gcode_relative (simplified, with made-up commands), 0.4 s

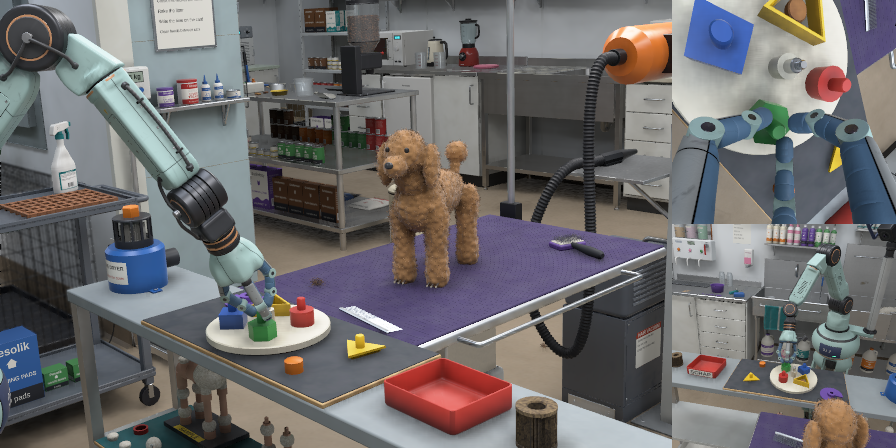R 510 -123 83, 44 19 -88, 74 -63 24, 21, tips 0 -21 146, 11 7 143, -18 11 147. Base. Camera 40 -1560 597, 39 89 -24, 91 -41 -5

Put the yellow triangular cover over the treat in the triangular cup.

G91 G1 X11.7 Y-13.1 Z30.4 A0.0 B-0.6 C-1.0 S31.6
M100 (thumb) 0.0 0.9 0.0
M100 (index) 4.2 2.1 1.6
M100 (middle) 1.0 -0.6 -0.2
